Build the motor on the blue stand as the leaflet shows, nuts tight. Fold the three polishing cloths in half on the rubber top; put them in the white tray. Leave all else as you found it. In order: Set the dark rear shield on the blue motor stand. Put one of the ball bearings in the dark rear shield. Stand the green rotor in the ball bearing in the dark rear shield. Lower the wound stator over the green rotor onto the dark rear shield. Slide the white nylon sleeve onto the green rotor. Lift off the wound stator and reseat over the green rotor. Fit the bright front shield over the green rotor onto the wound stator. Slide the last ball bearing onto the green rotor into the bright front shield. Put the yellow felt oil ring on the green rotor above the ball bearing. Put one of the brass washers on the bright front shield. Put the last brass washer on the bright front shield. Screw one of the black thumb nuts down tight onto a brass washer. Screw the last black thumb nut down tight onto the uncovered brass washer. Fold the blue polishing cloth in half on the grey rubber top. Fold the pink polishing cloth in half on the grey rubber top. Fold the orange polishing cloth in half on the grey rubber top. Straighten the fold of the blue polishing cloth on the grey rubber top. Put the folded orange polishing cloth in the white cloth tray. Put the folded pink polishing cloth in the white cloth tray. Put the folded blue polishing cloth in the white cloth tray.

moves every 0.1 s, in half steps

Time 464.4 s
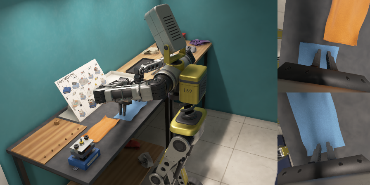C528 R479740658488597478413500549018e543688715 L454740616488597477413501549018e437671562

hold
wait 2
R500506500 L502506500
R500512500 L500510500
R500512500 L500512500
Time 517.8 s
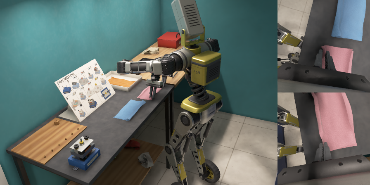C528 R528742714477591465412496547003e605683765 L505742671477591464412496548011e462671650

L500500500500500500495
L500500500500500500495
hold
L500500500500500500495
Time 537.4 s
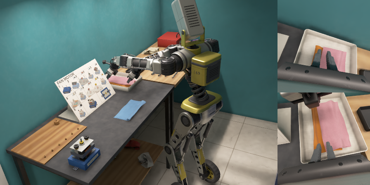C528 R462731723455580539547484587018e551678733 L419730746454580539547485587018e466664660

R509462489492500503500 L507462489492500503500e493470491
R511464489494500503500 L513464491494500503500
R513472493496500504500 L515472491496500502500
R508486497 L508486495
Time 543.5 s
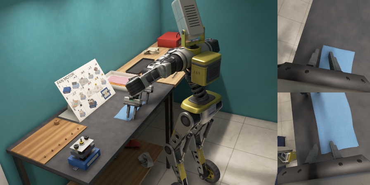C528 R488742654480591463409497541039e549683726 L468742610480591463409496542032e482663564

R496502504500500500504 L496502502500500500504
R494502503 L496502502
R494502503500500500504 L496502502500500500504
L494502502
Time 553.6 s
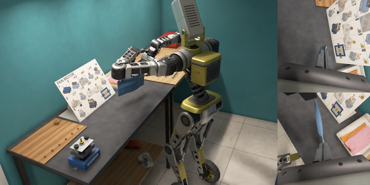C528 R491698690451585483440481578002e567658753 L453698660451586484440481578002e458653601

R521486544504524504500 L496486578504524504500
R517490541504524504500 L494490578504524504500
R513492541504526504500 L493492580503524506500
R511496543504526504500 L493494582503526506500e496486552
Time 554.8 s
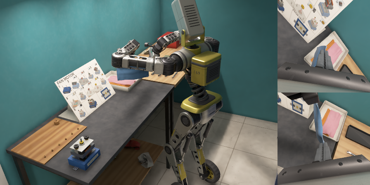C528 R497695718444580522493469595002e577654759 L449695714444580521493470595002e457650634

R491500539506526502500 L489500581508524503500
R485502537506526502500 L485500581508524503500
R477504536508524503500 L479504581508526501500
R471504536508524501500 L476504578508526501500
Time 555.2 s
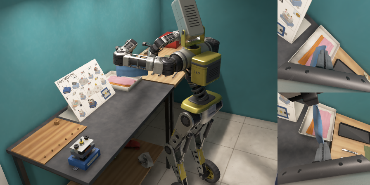C528 R494695726448578536511464593002e574654758 L446695732448578535511465593002e459651642

R467504535508524501500 L472506574508524501500
R463504533508522501500 L470506572508522501500
R459506531506520500500 L468506568508522501500
R460506529506520500500 L469506562508520501500
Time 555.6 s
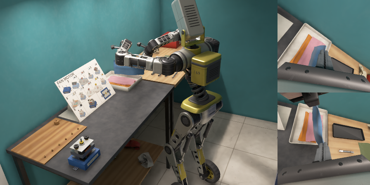C528 R486696734455575548527460588002e567654753 L440696748455576548527461588002e461655650

R462506525506518500500 L472506554508518499500
R466506521506516500500 L474504550508516499500
R470504520506514498500 L476504544506516500500
R472504520506514498500 L481504539506514500500
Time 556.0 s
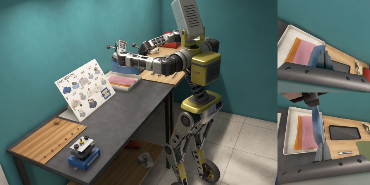C528 R479698739463573557537456582002e560654747 L434697759462574556537456582002e464658657

R475502516504512500500 L483504533504510498500
R479502512502508500500 L486504529504508498500
R483502511502506500500 L490502523504508500500
R487502509502506500500 L493502517502506500500
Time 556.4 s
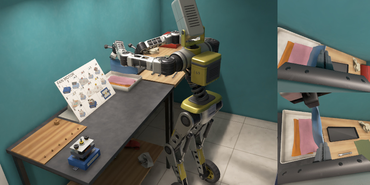C528 R474698742467572560542454578002e556655742 L431698765467572561542454578002e467660662

R492502505502504500500 L495500512502504500500
R496500504502502500500 L497500508
R498500502 L498500504
L498500502500502500500
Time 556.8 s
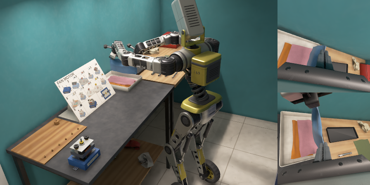C528 R472698743468572562544453576002e555655740 L430698768468572562544453577002e469661664

hold
hold
hold
hold
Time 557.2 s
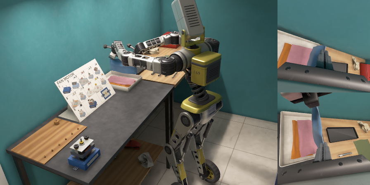C528 R472698743468572562544453576002e555655740 L430698768469572562545453576002e469661665

R502504504500502500500 L504504504
R505512508 L505512508502500500500
R509520513502502500500 L509520515
R509524515 L510524519502502500500
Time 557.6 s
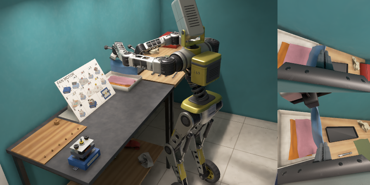C528 R474701745469571563545452576002e555656741 L432701770469571563545452576002e470662666

R511526517504500500500 L512526521504502502500
R510526519504502500500 L512526521
R510524519 L514524521502502500500
R513522517502502498500 L514522521502502498500
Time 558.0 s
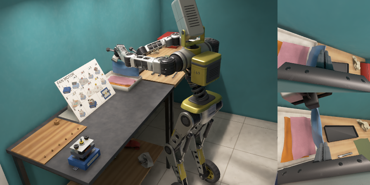C528 R476707749470570565546451574002e557659744 L434707775470570565546451574002e473666670

R511520513502502498500 L511520517502502498500
R505516508 L507516513
R503514506 L503514506
R502516502 L502516502
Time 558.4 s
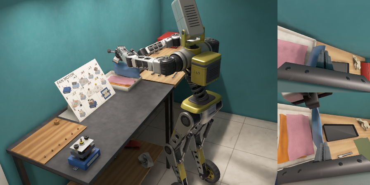C528 R477711751471570566546450573002e558661745 L436711777470570565546450574002e476668673

R497520494498500502500 L497520494500500502500
R491524485496500504500 L491524485496500502500
R490524481494500503500 L488526479494500503500e489498489
R490524479494498503500 L486524477494498503500e487496487
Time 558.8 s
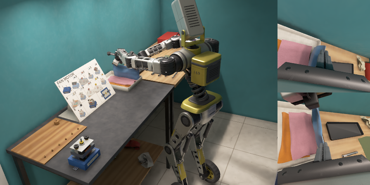C528 R475716748469571563547454575002e557664744 L434716774469571563547454575002e475669671

R490524479494498503500 L486522475492498503500e489502487
R490522479494498503500 L488522477492498503500e493508489
R490522481492498503500 L488524477494498503500e491510489
R488524479492498505500 L488524477494498503500e491506489
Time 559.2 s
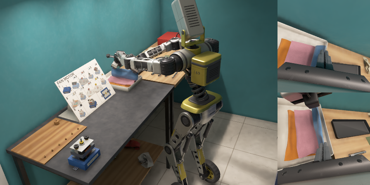C528 R473720744466573559547458578002e556667742 L432720769466573559547458578002e472670668

R488524479494498505500 L486524477492500503500
R490524479494498503500 L486522477492500503500
R490522479492500503500 L486524477492498503500
R490522479492500503500 L488524477494498505500
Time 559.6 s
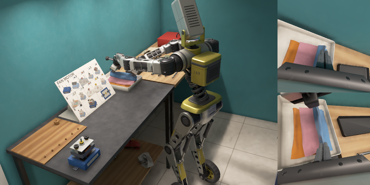C528 R470726739463576554547465581002e555671740 L428726763463576554547465581002e471671667

R490524479492498503500 L488524477494498505500
R488524479494498503500 L488524477492498503500
R488522481494498503500 L488524477492498503500
R490524481492498503500 L486524477492498503500
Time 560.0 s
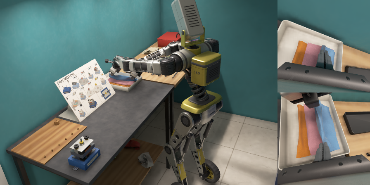C528 R468731735461578549547470583002e554674738 L425731758460578549547471584002e470673665

R490522479492498505500 L488522477492498503500
R490520479492498505500 L488520477492498505500
R490518481492498503500 L488518479494498505500
R491514485494498503500 L489514483494500503500
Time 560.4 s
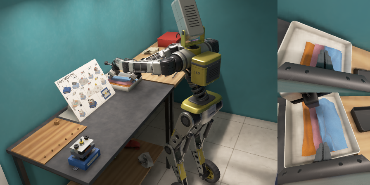C528 R466735730458579544546477586002e553677736 L423735754457579544546477586002e469674663

R495508490496500504500 L495508490494500502500
R498506494496500502500 L497506494
hold
hold
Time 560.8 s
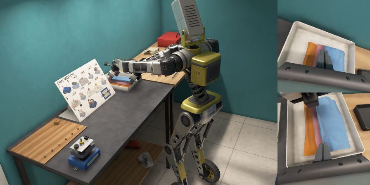C528 R465737729457580542546479586002e553678736 L422736752457580543546479586002e469675663

hold
hold
R498498500500500500510 L500500498500500500510
R498498498500500500516 L498500498500500500516
R497498494 L496498496
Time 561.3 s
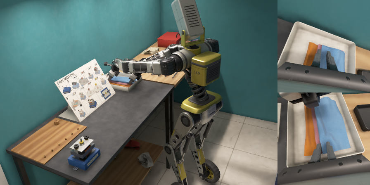C528 R465736729457580542546479586018e553678735 L422736752457579543546479586018e469675663

R497496492 L498496494
R495492490 L495490490
R493484487 L493484487
R495474488498500502500 L495474488496500502500
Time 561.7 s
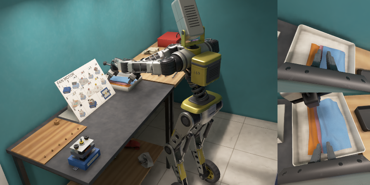C528 R464734726456580542546480586018e552677734 L421734750457580542547479586018e467673660

R499466488494500503512 L499466488494500503512
R505460490492500505500 L503460488492500505500
R509456489492500505515 L509458487492500505515
R515458487492500503500 L515458487492500503500e491466489
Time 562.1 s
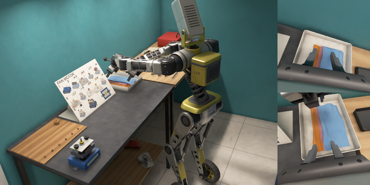C528 R465725724454580537547487587045e553674737 L422725747454580538547486587045e465668658

R519464490494500503500e510478521 L519462490492500503500
R513478493496500502500 L513478493
L504494496
hold
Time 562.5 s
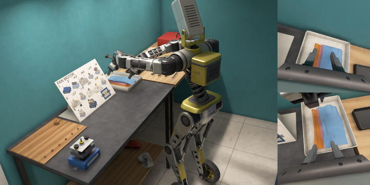C528 R467721723453581535547489588045e555671740 L424721746453581535547489587045e464663656

hold
R510496497500498500513 L504494496500498500513
R523492492498496500526 L511490491498496500526
R535484489498494500500 L517484483498494500500
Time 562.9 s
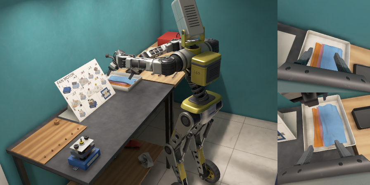C528 R470720721452581534545490589071e556670742 L426720744452581534546490588071e463663656

R545480484498492498513 L522480480498492498513
R556476478498490498500 L526476472498490498500
R566474477496488498513 L533474467496486498513
R572472482496484496500 L539472459496482496500
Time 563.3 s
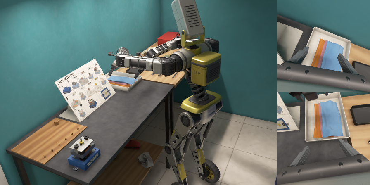C528 R483714717450582528537491592097e563668749 L432714738451582528537491592097e461659651

R575472486497478494513 L544472451494478496513
R573474490495474494500 L549474444494474496500
R571478496495472494500 L551476442495472494500
R566480499495470494500 L553478440495470494500e497480488
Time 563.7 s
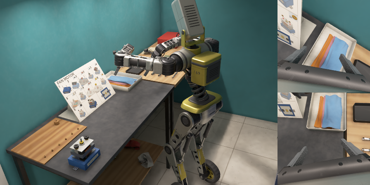C528 R499709715449585515518493598110e575665758 L443708725450585515518493598110e460655646

R564480501495470494500 L555480440495468494500e499478490
R562480501495470494500 L557480438495468494500
R560480501497468492500 L559482439495468492500
R554480500497468492500 L559482441495470492500
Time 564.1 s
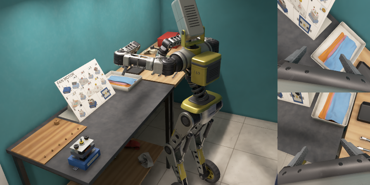C528 R511705715451587502497496600110e589663765 L454704714451587503498495600110e459651643

R550482500497472494500 L559482443497470492500
R546484500497474494500 L554482448497472492500e501482492
R540484501498476494500 L550484454497476494500e504466494
R534488501498480494500 L545488462497480494500e506460497
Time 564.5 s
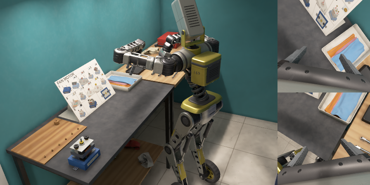C528 R522700715457590490475498597110e599661768 L467700701456590491476498597110e459647641

R528490500498484496500 L539490467498482496500e506464497
R522492500500486496500 L530492472498486496500e504476494
R518494499500490496500 L524494480498490496500e504482496
R512494501500494498500 L517496485498492496500e506480498
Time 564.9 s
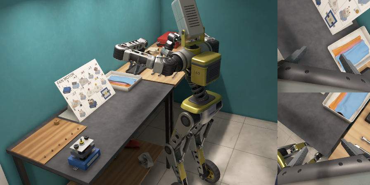C528 R527699715460591486466499594110e603661769 L473699696460591486466499594110e460641640

R506496500500496498500 L513496491e506482500
L506498497500498500500e502490498
R500500500 L500500500500498500500
hold
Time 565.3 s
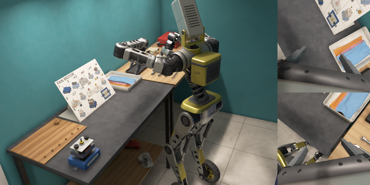C528 R528698715461591486465500594110e604660769 L474698695461591485464500593110e461638640

L500500500
hold
hold
hold
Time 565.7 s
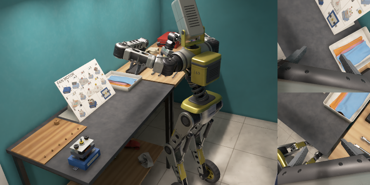C528 R528698715461591486465500594110e604660769 L474698695461591485465500593110e461638640

hold
hold
hold
hold
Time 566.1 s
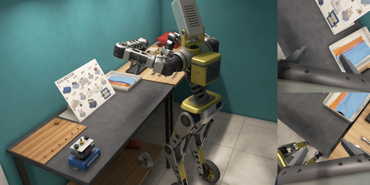C528 R528698715461591486465500594110e604660769 L474698695461591485465500593110e461638640

done
